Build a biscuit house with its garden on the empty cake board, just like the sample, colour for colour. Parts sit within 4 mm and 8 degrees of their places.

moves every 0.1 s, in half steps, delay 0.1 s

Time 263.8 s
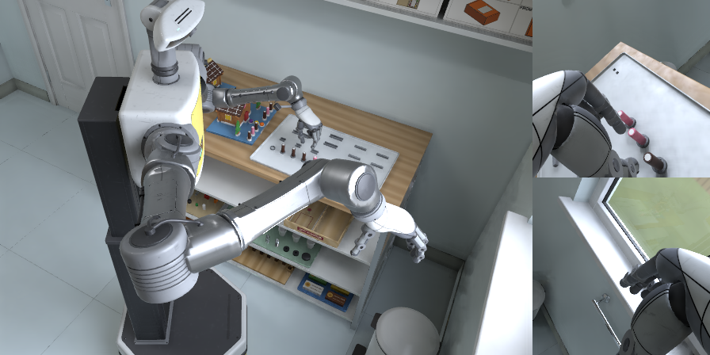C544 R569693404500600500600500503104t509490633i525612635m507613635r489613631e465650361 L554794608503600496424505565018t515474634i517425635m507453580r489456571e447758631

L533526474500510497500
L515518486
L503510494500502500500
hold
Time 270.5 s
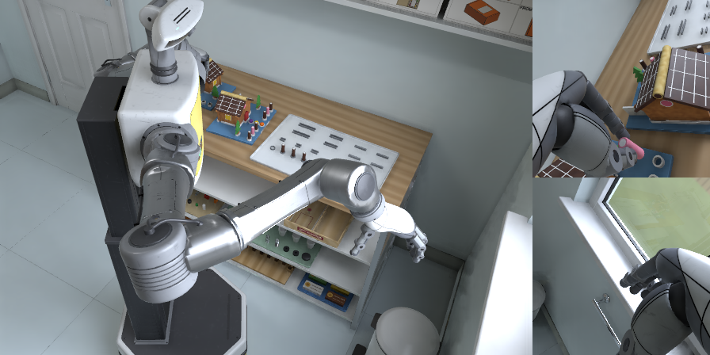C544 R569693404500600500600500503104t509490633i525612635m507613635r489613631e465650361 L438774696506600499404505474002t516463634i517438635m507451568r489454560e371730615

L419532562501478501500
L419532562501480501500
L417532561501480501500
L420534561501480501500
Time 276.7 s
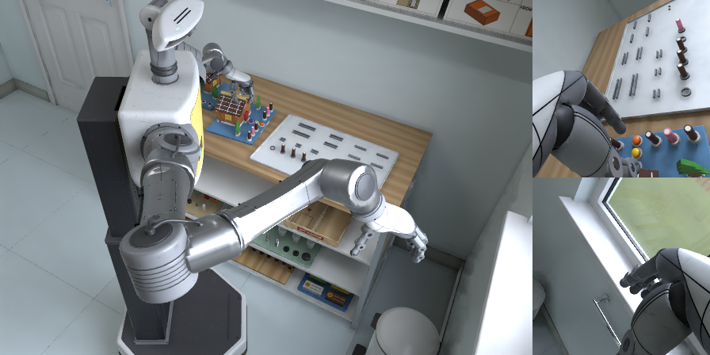C544 R569693404500600500600500503104t509490633i525612635m507613635r489613631e465650361 L489778654504600500400504498019t515474635i517425636m507453580r489457571e387746616

L579532435499516499500e561542501
L579532435499516499500e564540501
L580532436499514499500
L580532436501514499500
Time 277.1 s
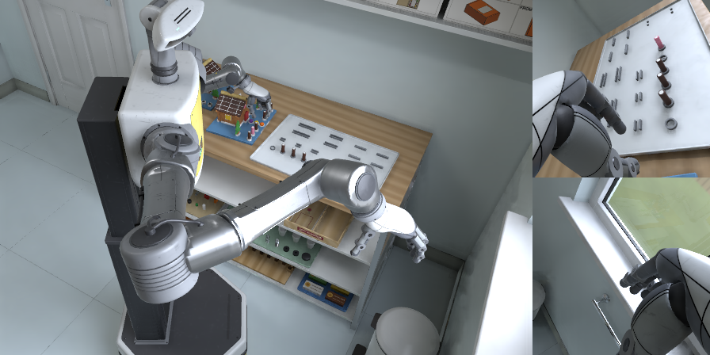C544 R569693404500600500600500503104t509490633i525612635m507613635r489613631e465650361 L507785640505600499401505510019t515474635i517425636m507453580r489457571e400756616

L577532436501516499500
L570534443499514499500
L557536452499512499500
L538532467e537522481
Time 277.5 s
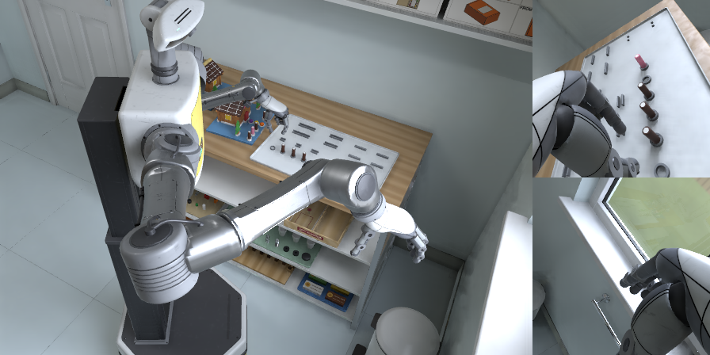C544 R569693403500600500600500503104t509490633i525612635m507613635r489613631e465650361 L524793626504600499402505521019t515474635i517425636m507453580r489457571e415763615

L519524485500504497500e520516481
L506514495e507508490
Le503502497
hold
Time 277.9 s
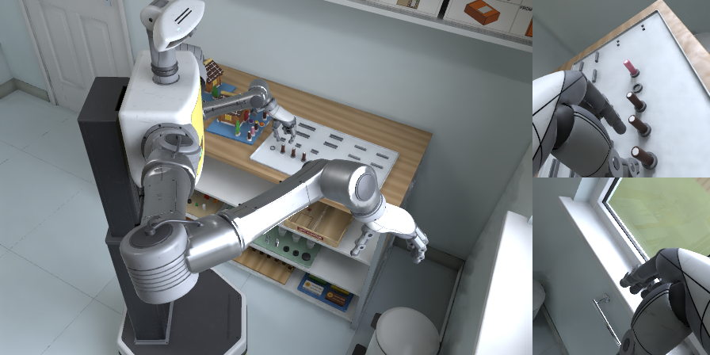C544 R569693403500600500600500503104t509490633i525612635m507613635r489613631e465650361 L530799621505600499403505525019t515474635i517425636m507453580r489457571e420767613

hold
hold
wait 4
L497516500
L496534498
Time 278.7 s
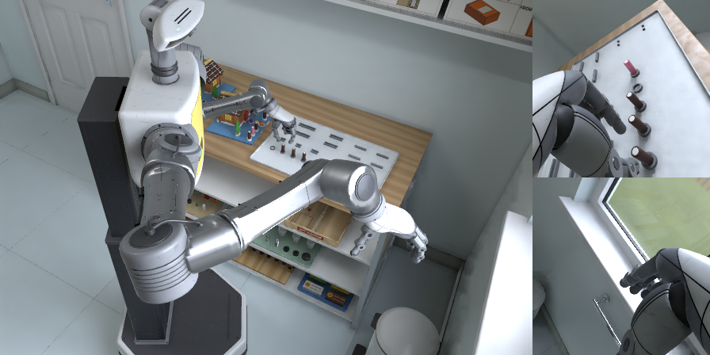C544 R569693403500600500600500503104t509490633i525612635m507613635r489613631e465650361 L530799622505600499403506525019t515474635i517425636m507453580r489457571e420767612

L497532500
L497522500
L497512500
hold
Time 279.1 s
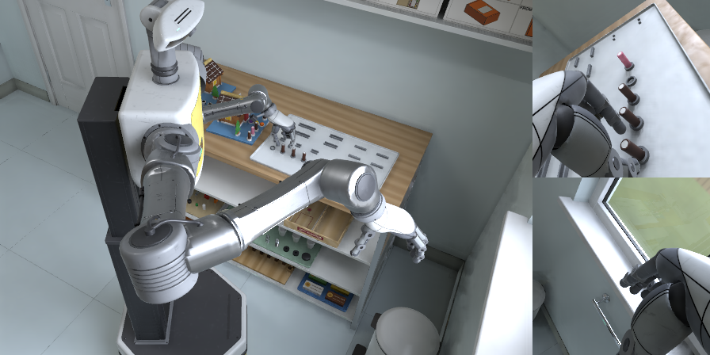C544 R569693403500600500600500503104t509490633i525612635m507613635r489613631e465650361 L529805621505600499403506525019t515474635i517425636m507453580r489457571e419767610

hold
hold
Lt501495500i500504500
Lt501494500i500506500
Lt501494500
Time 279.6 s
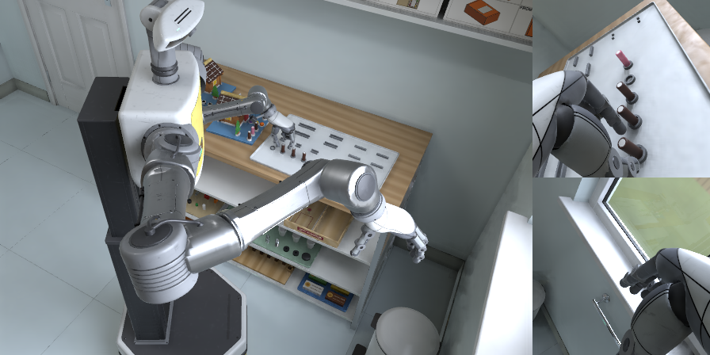C544 R569693403500600500600500503104t509490633i525612635m507613635r489613631e465650361 L529806621505600499403506525015t515471635i517427636m507453580r489457571e419767610

Lt501495500i500506500
Lt501495500i500506500
Lt501495500i500506500
Lt501495500i501506500
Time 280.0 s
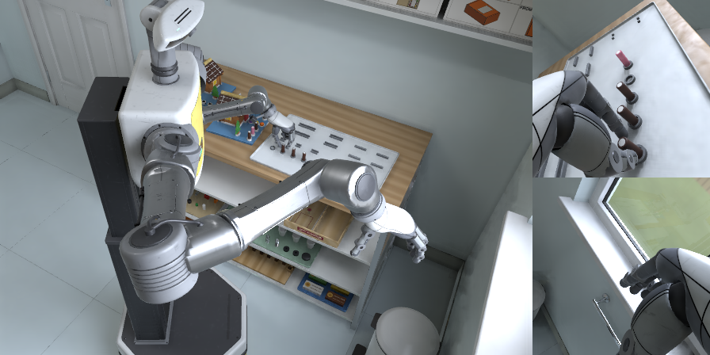C544 R569693403500600500600500503104t509490633i525612635m507613635r489613631e465650361 L529806621505600499403506525004t516464635i517434636m507453580r489457571e419767610

Lt500497500
L499494501t501496498i501505498
L499482501t501491497i501509496m500500497r500499498
L499472501t501488496i501512496r500500497
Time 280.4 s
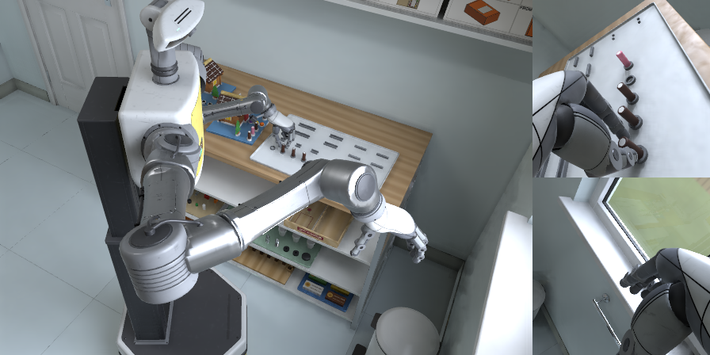C544 R569693403500600500600500503104t509490633i525612635m507613635r489613631e465650361 L529805621505600499403506525002t516463635i517437636m507453580r489457571e419767610

L499466501t501488496m500500496r500500497
L499472501t501488496m500500497r500500497
L499486501t501488496i502511496m500500497r500500497
Lt501489497m500500497r500500497
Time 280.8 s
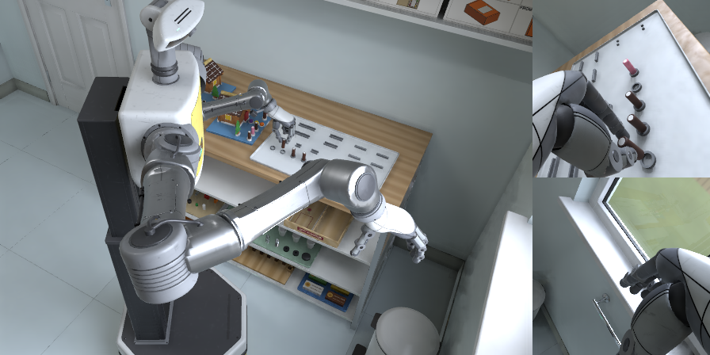C544 R569693403500600500600500503104t509490633i525612635m507613635r489613631e465650361 L529799621506600499403506525001t516462634i517437636m507453575r489456567e419766613

hold
Lt501489497m500500497r500499497
L488490508500498500500t501488496m500500497r500499497
L472472520500496500500
